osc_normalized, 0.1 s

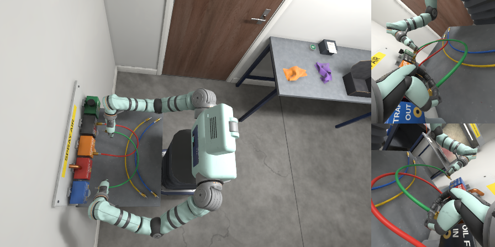R 509 -110 162, 11 5 -99, 2 100 5, 1, tips 14 28 91, 16 45 92, 6 38 53. L 512 181 155, 13 -5 -99, -1 100 -5, 2, tips 14 -28 90, 16 -46 92, 6 -38 52. Base. Camera 335 251 1391, -18 -33 -93, -98 1 19

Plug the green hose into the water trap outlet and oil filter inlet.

[0.041, 0.022, -0.040, 0.000, 0.000, 0.000, 1.00, 0.000, 0.000, 0.000, 0.000, 0.000, 0.000, 0.000, 0.000, 0.000, 0.035, -0.005, -0.023, 0.000, 0.000, 0.000, 1.00, 0.000, 0.000, 0.000, 0.000, 0.000, 0.000, 0.000, 0.000, 0.000, 0.000, 0.000, 0.000]
